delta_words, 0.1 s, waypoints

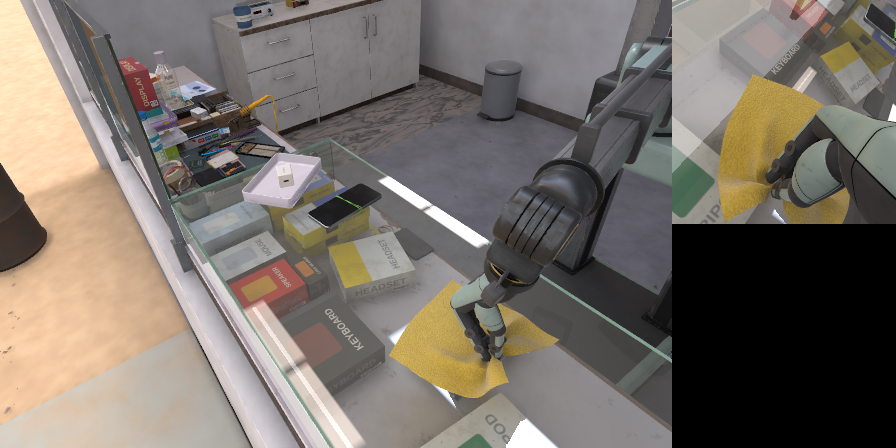R 174 557 388, 26 91 -33, -55 42 72, 0, tips 13 38 125, 25 46 124, 5 50 126, -13 47 121. Camera 591, -5 62 78, 100 9 0

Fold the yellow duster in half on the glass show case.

R left 8 up 4 away 6 tipnear 8 ccw 1 tipright 6 open 1t504523491i495490495m500492496r500500500
